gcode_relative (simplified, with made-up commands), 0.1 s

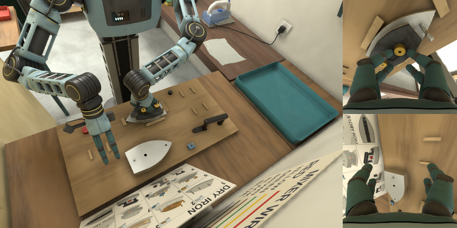R 534 -269 934, 43 -3 -90, -90 -2 -43, 112, tips 19 -64 131, 19 64 131, -19 64 131, -19 -64 131. L 393 -63 875, -21 21 -95, -73 -68 1, 28, tips 19 22 131, 19 -22 131, -19 -22 131, -19 22 131. Base. Camera 803 -249 1507, -42 36 -83, 49 86 13

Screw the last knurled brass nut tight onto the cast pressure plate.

T1 G91 G1 X0.0 Y0.0 Z0.0 A0.0 B0.0 C0.0 S111.4
T2 G91 G1 X-1.0 Y-2.9 Z0.3 A0.0 B-0.2 C12.0 S27.6
